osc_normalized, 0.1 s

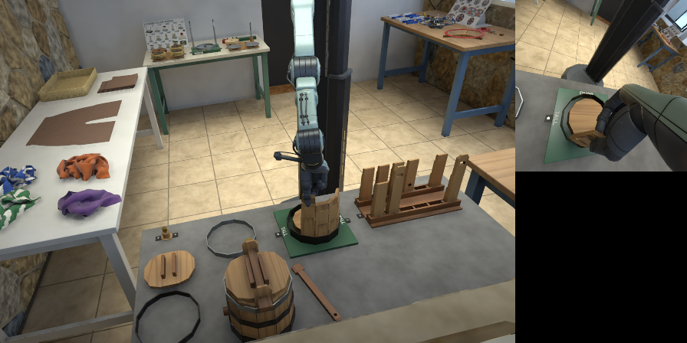R 578 306 187, 22 7 -97, -94 -25 -23, 4, tips 16 24 149, 26 46 129, 7 48 129, -13 48 80. Base. Camera 1407 756 935, -65 -52 -56, -58 81 -8

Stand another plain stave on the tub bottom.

[-0.004, 0.001, -0.040, 0.002, -0.005, 0.001, 1.00, 0.000, 0.000, 0.000, 0.000, 0.000, 0.000, 0.000, 0.000, 0.000, 0.000, 0.000, 0.000, 0.000, 0.000, 0.000]
